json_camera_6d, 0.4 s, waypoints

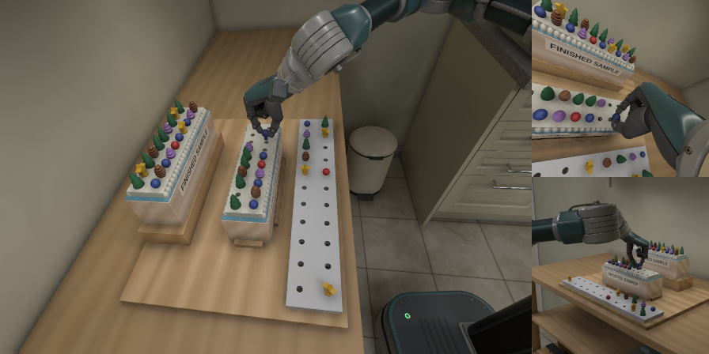R -3 -104 583, 5 64 77, -85 -38 36, 6, tips 15 31 124, 16 58 126, 7 45 67, -10 41 59, -22 41 54. Camera 518, -10 -65 -75
{"arm": {"position": [-0.003, -0.104, 0.583], "rotation": [-0.521, 0.673, -0.525, -0.852, -0.378, 0.362], "gripper": 0.006, "thumb": [0.015, 0.031, 0.124], "index": [0.016, 0.058, 0.126], "middle": [0.007, 0.045, 0.067], "ring": [-0.010, 0.041, 0.059], "little": [-0.022, 0.041, 0.054]}}

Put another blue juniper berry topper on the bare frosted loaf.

{"arm": {"position": [-0.002, -0.102, 0.588], "rotation": [-0.521, 0.677, -0.520, -0.853, -0.380, 0.359], "gripper": 0.000, "thumb": [0.016, 0.036, 0.123], "index": [0.017, 0.053, 0.124], "middle": [0.007, 0.045, 0.067], "ring": [-0.011, 0.041, 0.059], "little": [-0.021, 0.040, 0.054]}}
